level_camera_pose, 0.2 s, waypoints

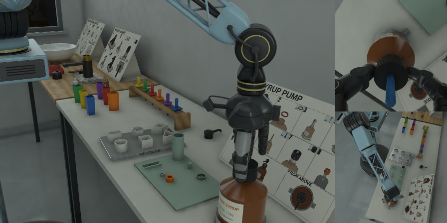R 180 404 718, 0 100 0, 36 0 93, 49, tips 0 -38 176, 30 99 175, 0 35 177, -30 98 176. Camera 576, 0 36 93, 100 0 0
R545601430500600500536500593049t500500500i500500500m500500500r500500500

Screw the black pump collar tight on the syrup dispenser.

R546601430500600499571500571034t500516496i500498501m500479494r500500499
